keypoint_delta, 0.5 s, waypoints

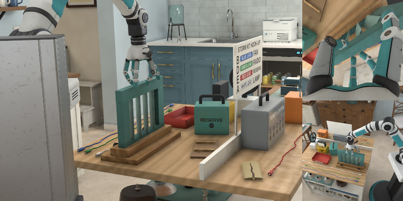R -55 344 1919, 1 100 -1, -89 2 46, 42, tips 0 -29 146, 96 -31 141, 15 25 145, -15 26 146, -96 -31 142. Base. Camera 620, -1 21 98, 100 4 0

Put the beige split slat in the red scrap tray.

R566476443522501492472500507t500487501i516495489m510509501r491508501l484495488 B500500500
